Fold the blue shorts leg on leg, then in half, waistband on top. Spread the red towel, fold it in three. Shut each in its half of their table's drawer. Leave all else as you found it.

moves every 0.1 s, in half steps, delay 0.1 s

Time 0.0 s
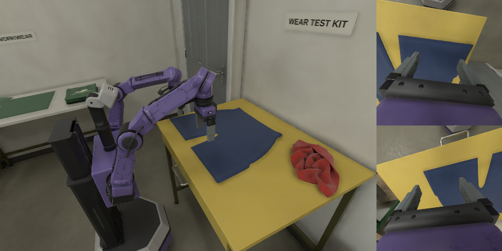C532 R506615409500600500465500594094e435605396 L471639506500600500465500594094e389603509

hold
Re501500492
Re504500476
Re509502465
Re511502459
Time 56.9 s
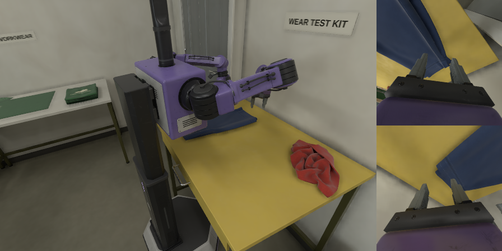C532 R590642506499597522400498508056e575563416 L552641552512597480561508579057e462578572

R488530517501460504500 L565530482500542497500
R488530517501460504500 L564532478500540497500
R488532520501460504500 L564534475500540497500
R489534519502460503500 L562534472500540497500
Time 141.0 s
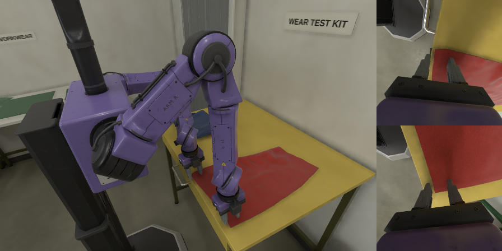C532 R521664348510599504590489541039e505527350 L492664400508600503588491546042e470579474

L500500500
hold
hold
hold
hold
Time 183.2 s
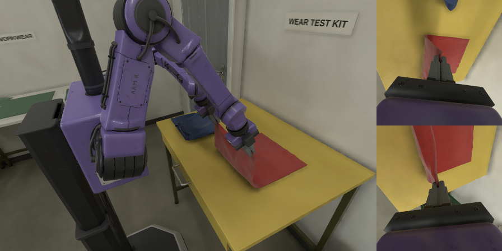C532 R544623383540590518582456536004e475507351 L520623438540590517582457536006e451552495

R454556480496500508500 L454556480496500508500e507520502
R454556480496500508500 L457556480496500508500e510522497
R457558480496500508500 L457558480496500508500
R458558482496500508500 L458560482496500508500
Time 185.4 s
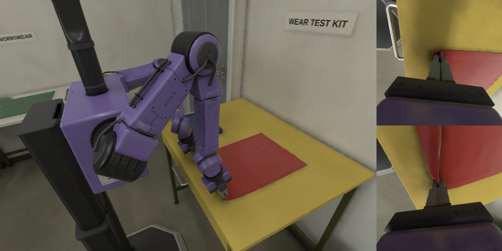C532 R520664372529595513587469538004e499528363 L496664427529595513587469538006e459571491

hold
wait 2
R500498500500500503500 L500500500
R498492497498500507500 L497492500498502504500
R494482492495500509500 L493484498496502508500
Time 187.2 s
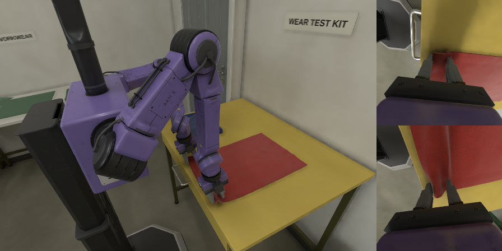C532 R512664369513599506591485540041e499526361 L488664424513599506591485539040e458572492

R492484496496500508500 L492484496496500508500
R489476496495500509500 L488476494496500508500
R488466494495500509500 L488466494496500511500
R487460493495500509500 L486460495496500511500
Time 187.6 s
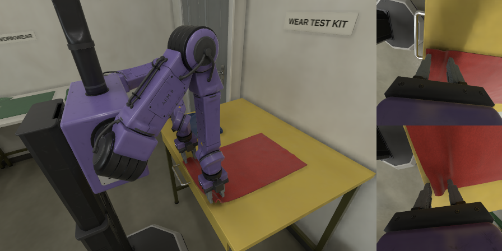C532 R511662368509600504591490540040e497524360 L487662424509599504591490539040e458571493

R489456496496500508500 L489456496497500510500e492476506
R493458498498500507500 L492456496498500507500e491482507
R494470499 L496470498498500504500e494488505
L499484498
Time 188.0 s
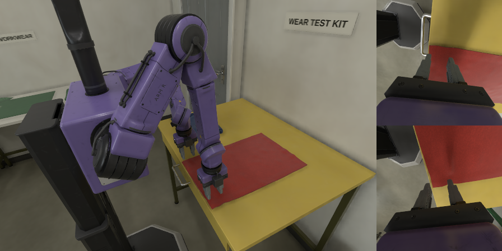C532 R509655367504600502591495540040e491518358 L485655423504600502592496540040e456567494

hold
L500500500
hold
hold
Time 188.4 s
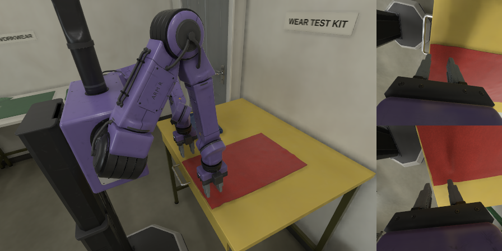C532 R509653367503600502592496540040e490516357 L485653423503600501592497540040e456566494

R500506497 L496506498
R499514496500500500503 L492516496500498500503
R498526494500498500500 L487528493
R498536494500498500497 L485536491502496499496
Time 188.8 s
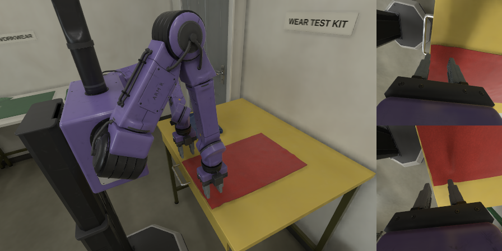C532 R509654367503600502591496540043e491517357 L484655422503600501592497540043e456566494

R498544494 L487542493
R499546496 L491546495e509530493
R498540497 L495540496e506530495
R497530500 L497532500e503526498
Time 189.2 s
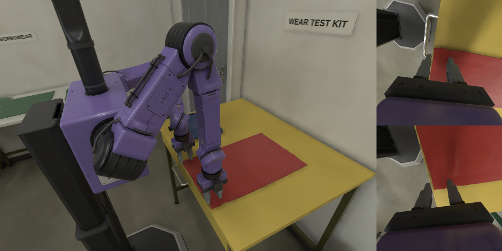C532 R509662366503600502591497541039e497523359 L482662421504600502591496541039e458570492

R497516500 L498518501
hold
R500502500
hold
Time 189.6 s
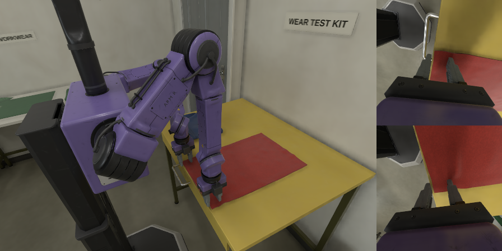C532 R508665366503600502591496541039e499526360 L482665421504600502591496541039e458573492

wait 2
R500502500 L500502500
R500504500 L500504500
R500506500
R500506500
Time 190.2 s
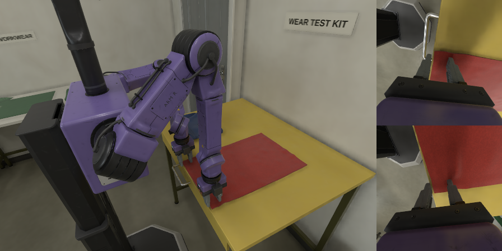C532 R508665366503600502591496541039e500527361 L482665421504600502591496541039e458573492

R500506500 L500502500
R500506500 L500504500
R500506500
R500506500
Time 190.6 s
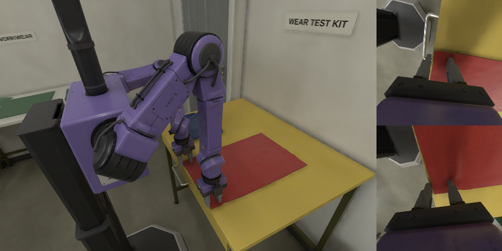C532 R508666366503600502591496541039e501528361 L482666421504600502591496541039e458573492

R500506500 L500502500
R500506500
R500506500 L500504500
R500506500500498500494 L500504500500500500494
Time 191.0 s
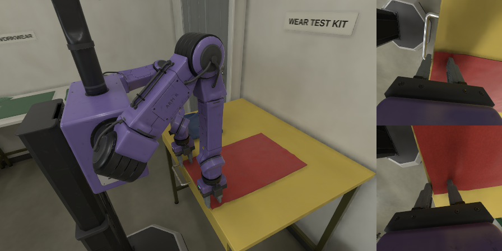C532 R508667366503600502591496541039e501528361 L482666421504600502591496541039e458574492

R503504500 L503502500
R504504502500500500490 L506500501500500500495
R505504504 L507500502
R507506502500500500494 L508502504500498500494
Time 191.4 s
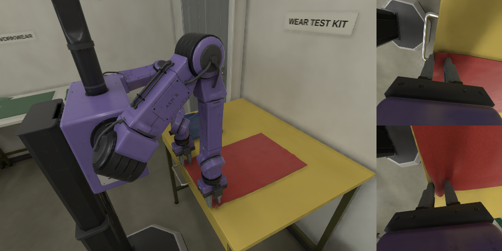C532 R509667366504600502591496541027e501529361 L482667421504600502591496541027e459574492

R508506504 L508504504
R508504504500500500495 L508504504500500500495
R509504505 L508504504
R508504504498500501495 L508504504500500500494
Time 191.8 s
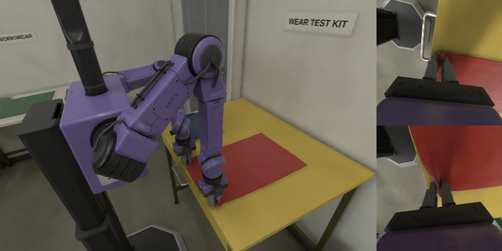C532 R510667367504600502591496541016e501529361 L483667422504600502591496542016e458574492

R510506503 L510504503
R508506504500500500497 L508504504500500500497
R508506504 L508504504
R508504504 L508504504
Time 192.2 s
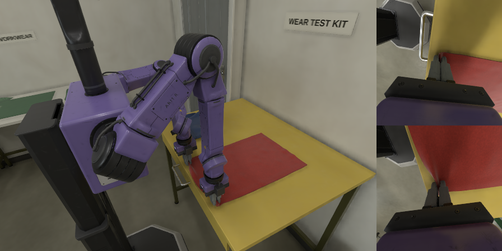C532 R511667367504600501591496542008e501529362 L484667422504600502591496542006e458574492

hold
R507506502
L503506500
hold
hold
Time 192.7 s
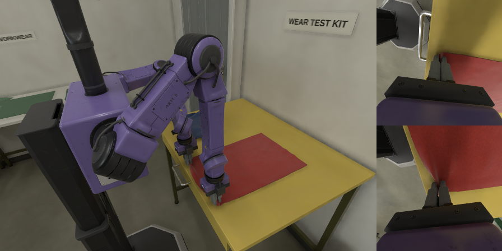C532 R511667367504600502591496542008e501529362 L485667422504600502591495542006e458574492

hold
hold
R503504500
hold
R503506500 L501504502
hold
hold
L503506500
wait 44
R503504500
hold
R503500500 L501502502
R503498500 L503498500
R504494502 L504496502
R504490502500502503500 L507490502
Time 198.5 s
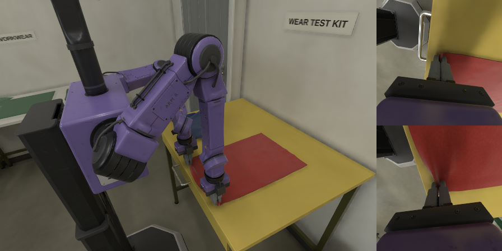C532 R512667367504600502591495542008e501529362 L485667423504600502591496542006e458574492

R504478502 L511478501498502501500
R506466501500502503495 L515466503
R507458502500502503500 L519458505498502504500
R511456504498502504500 L521456507498502504500
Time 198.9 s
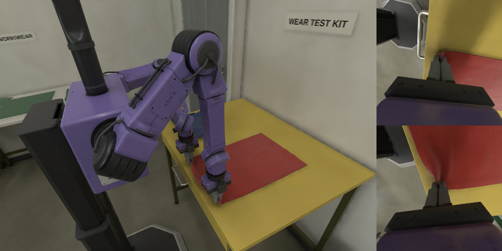C532 R512664368503600502591497541005e499526360 L487664423503600501591496541006e458572492

R515456506496502505500 L522458508498502507500e490484510
R519458508496500508500 L522458508496502508500
R523460510495500509500 L523462510496500511500
R524462512496500511500 L523462510496500508500
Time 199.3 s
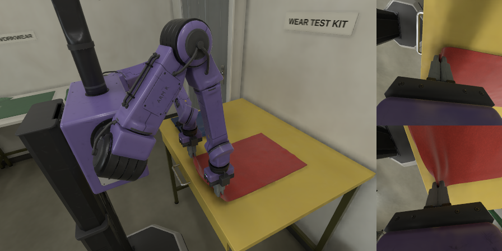C532 R515656368500600500592500540005e494520359 L490656424500600500592500540006e457568494

R523468510496500508500 L520468510498500507500
R519476508 L516474508498500504500
hold
R506494501498500501500 L504494502
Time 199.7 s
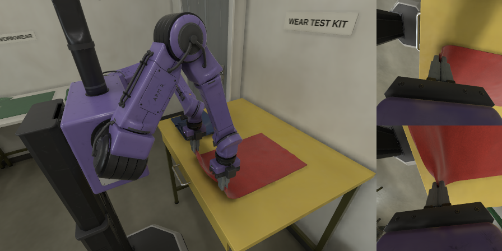C532 R518650370495600498591505540005e491518358 L494650426496600498591505540006e456565494

hold
R500500500
hold
hold
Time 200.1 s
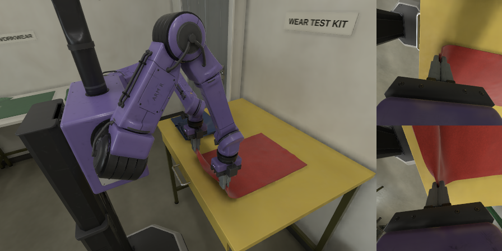C532 R519649370495600497591506540005e491518358 L495650426495600498591505540006e456565494

hold
B501500500
B510500500
B524500500
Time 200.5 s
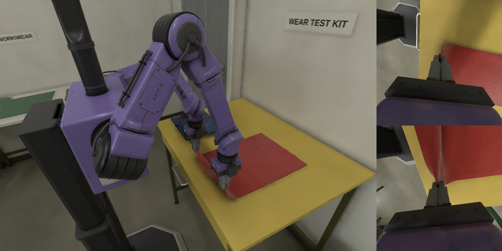C532 R519650371495600497591506540005e491518358 L495650426495600498591505540006e456565494

B540500500
B552500500
B558500500
B558500501
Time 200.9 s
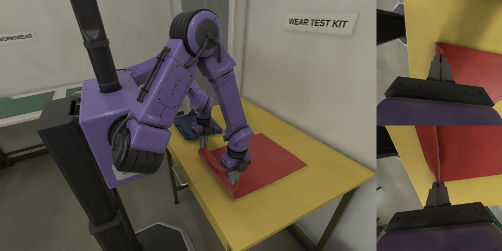C532 R532649376495600498591505540005e504518364 L507649432496600498591505540006e469565500

B552500501
L493498498500500500500 B541500500
B525500500
hold
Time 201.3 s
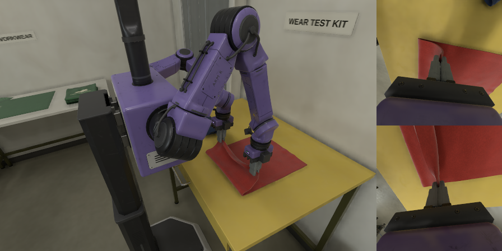C532 R552650385495600497591506540005e523518372 L528650441495600498591506540006e488565508

hold
hold
hold
hold
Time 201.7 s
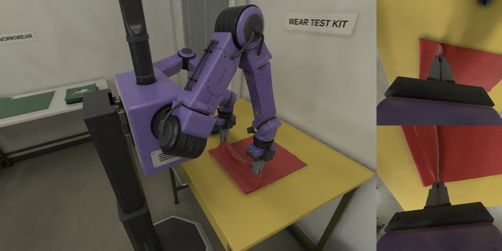C532 R554649386495600497591505540005e526518373 L529650441495600498591505540006e490565509

hold
hold
L499498498
hold
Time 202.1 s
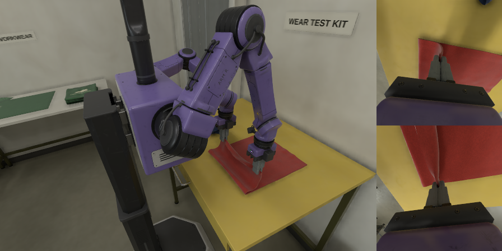C532 R554650386495600497591506540005e526518373 L530650442495600498591506540006e490565509

hold
hold
hold
hold
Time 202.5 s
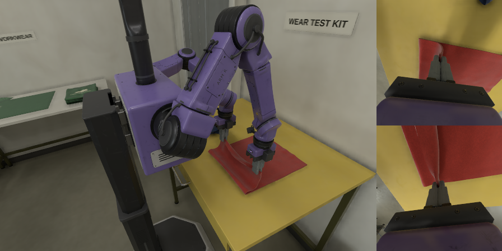C532 R554650386495600497591506540005e525518373 L529650442495600498591505540006e490565509

R504500502498500504500 L504500502498500504500
R511502504496500508500 L512502506496500508500
R522508508495500514500 L523508510494500512500
R530512512494500518500 L530512512492500516500
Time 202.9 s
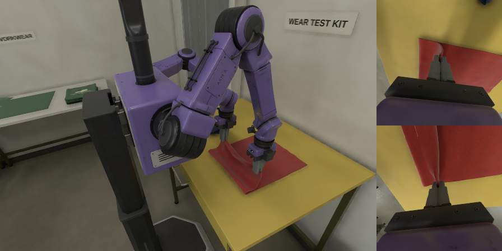C532 R555650386493600497591507540005e526519374 L530650442493600497591507540006e491565509

R534516514490500520500 L533514513490500520500
R533518513490500520500 L534516511492500522500
R530520512490502520500 L533518513492500522500
R530522512492500519500 L530522512490502520500
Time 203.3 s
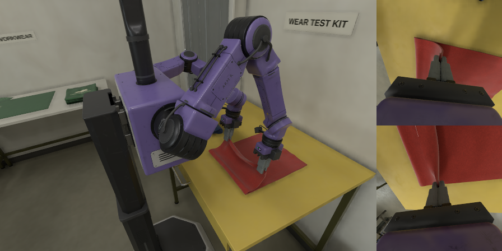C532 R560652388482598492590519540005e532525376 L535652444482598492590519540006e493569507

R530524512492500519500 L530524512492500519500
R527528512494500518500e528536506 L527528512492500516500e517538479
R524530512492500516500e537556509 L524530512494500515500
R523532510494500515500e535558509 L521532511494500515500
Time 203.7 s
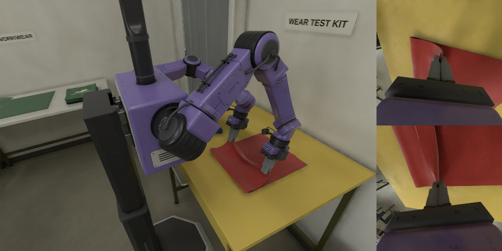C532 R565656391472595487587531538005e539533378 L541656446471595487587532538006e496574503

R519528508494500512500e529552508 L519528508494500512500
R514524505496500511500 L515522506495500509500
L507514502
R501506502
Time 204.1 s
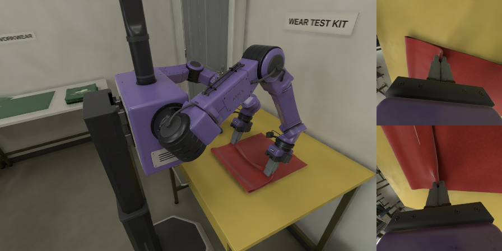C532 R568661392464592484584539537004e544542380 L544661448463592484584540537006e499580500

hold
hold
hold
R503506500498500504500 L504506502501500504500
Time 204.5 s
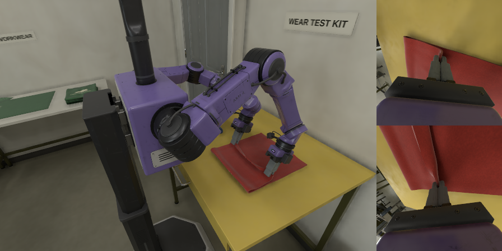C532 R569662392463591484584540537004e545543380 L544662448463591483584541536006e499581499

R507510502496500508514 L507510502498500507512
R507510502 L507508502498500507500
R505504504498500504527 L507502502500500503515
R505498504500500497500 L508496504503500498500
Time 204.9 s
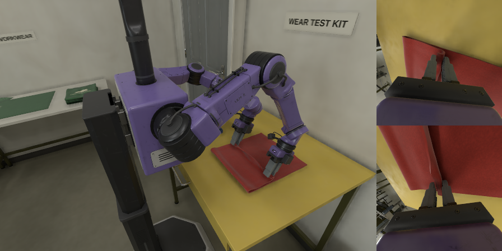C532 R569663392460590482582544536018e546546380 L545663448460590483583543536018e500582497

R508492504504500492504 L508494504504500492504
R516492508506500485500 L515492506506500488500
R526492510508500481500 L524492512506500482500
R538492513510500477500 L536492520510500477500
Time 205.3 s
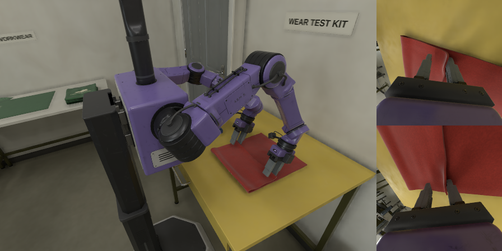C532 R571662393463592484584540537038e545545380 L547662449463592484584540537038e500581497

R549488515512500476500 L544490527510500474500
R560482519512500476500 L555480531512500473500e498486507
R569472527512500473500 L566472532512500473500
R583464535512500473500 L581464536512500473500
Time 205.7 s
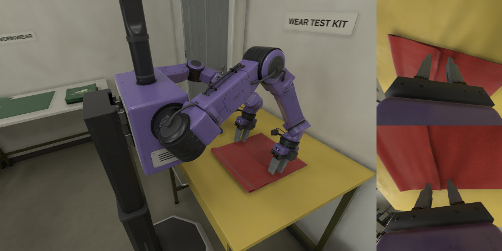C532 R578661396476596489588526539038e544542380 L554661453476597490588526539038e499578499

R592462540512500473500 L592460540512500473500
R600464544510500477500 L600464544510500477500
R603474544508500484500 L603472544508500484500
R597486544504500489500 L599486542504500489500e532524440
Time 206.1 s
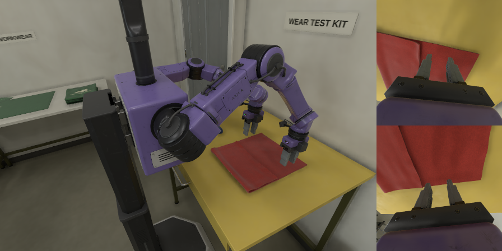C532 R593654402491600496591510540038e544541380 L568654459491600497591510540038e501575496

R587498536502500493500 L588498538504500492500
R566508530 L566508530
R546512520 L546512520
R523510510 L523510510
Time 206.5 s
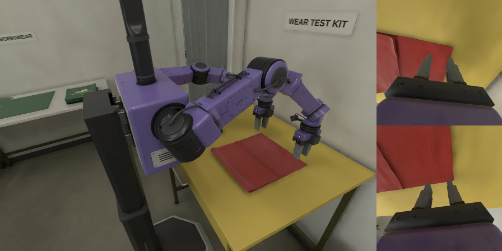C532 R609653409496600498592505540038e548551380 L584653466496600499591504540038e506579485

hold
hold
hold
R498500501502500499500
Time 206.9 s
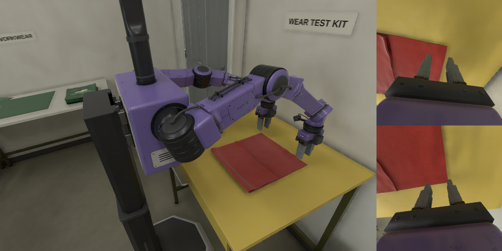C532 R612654410496600498592504540038e549555381 L587654467496600499592504540038e508581481

hold
R501504502 L502502499
R501510502 L500510500
R502520503 L500520500
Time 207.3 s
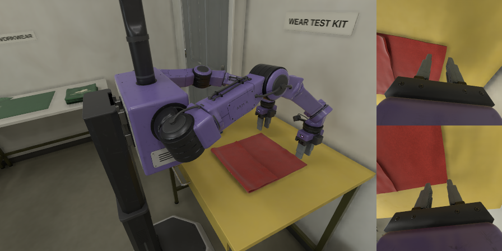C532 R612654410497600499592504540038e549555380 L587654468497600499591503540038e508581481

R506530505 L501530502498500501500
R508536507 L503538500
R508540507 L503542500
R508538507 L502538503
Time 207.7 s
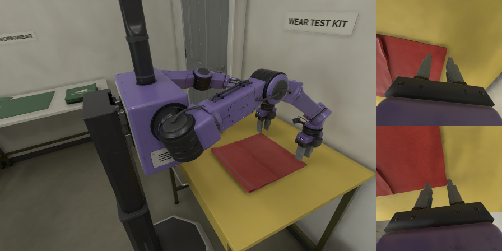C532 R613659411496600499592504540038e550559381 L587659468496600498591504540038e508584478

R505530506 L501532502
R504520505 L501520502
hold
hold
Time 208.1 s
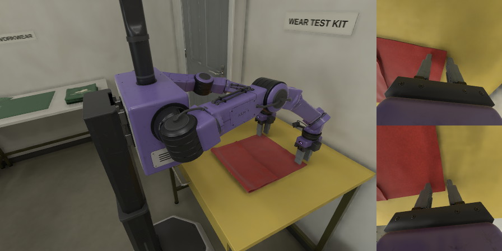C532 R614664412496600499592504540038e551565381 L587664468496600498591504540038e508588473

L500500500
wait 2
R500502500
R500504500 L500502500
R497508500 L500504500
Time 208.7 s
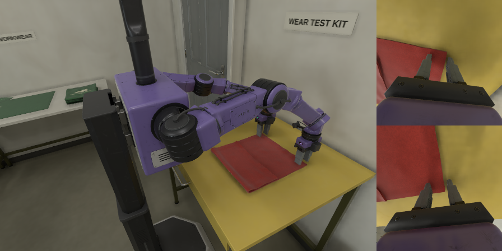C532 R614665412497600499592504540038e551566381 L587665468496600499591504540038e508588473

R497510500
R500510500 L499504498
R500510500
R500508500 L499504498
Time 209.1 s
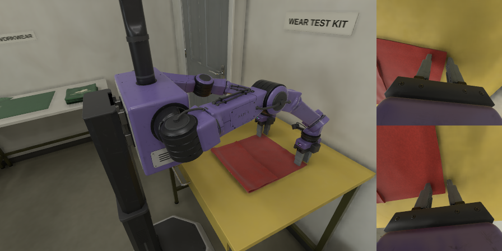C532 R614667412497600499592504540038e551567381 L587666468496600499591504540038e508589472

R500508500 L500504500
L500504500
R500506500
L501504502
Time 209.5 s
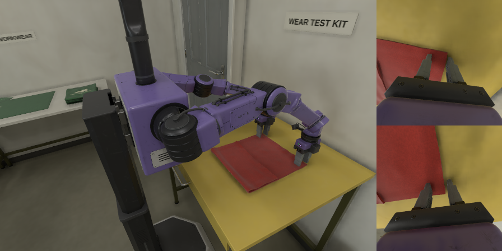C532 R614667412497600499592504540038e551568381 L587666468496600499592504540038e508589472

L501506502
R497508500500500500494 L500506500500500500495
R496508498 L496504498
R493506498500500500495 L495502496500500500494
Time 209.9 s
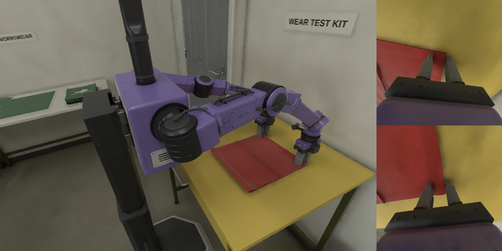C532 R613667412496600499592504540032e551568381 L587667468496600499592504540033e508590471

R492508496 L493504498
R492508496500500500494 L495506496498500501495
R492508496 L493504498
R492508496500500500495 L493504498500500500495
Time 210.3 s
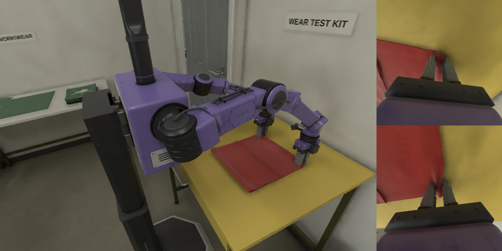C532 R612667411497600499592504540021e551567382 L586667467496600498591504540022e508589475

R492508496 L493506498500500500500
R492508496500500500495 L493506498500500500494
R492508496 L493506498
R492510496500500500497 L492506496500500500497
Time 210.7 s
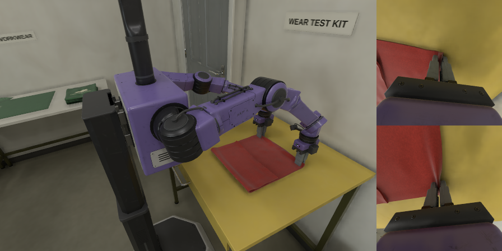C532 R611667411497600499592503540011e551565382 L585667467497600498591504540011e507588478

hold
R493508498 L496506498
R496508498 L499508498
hold
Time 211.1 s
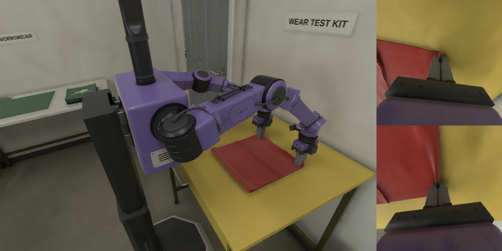C532 R610667411497600499592503540007e551564382 L584667466497600498591503540007e507587480

hold
hold
R499510498 L500506500
hold
hold
R497508500 L500508500
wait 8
R499510498
L500506500
R499508498
L500508500
hold
R499510498
hold
L500506500
hold
L500508500
hold
hold
hold
hold
hold
hold
L500506500
R499508498
L500508500
R499510498
hold
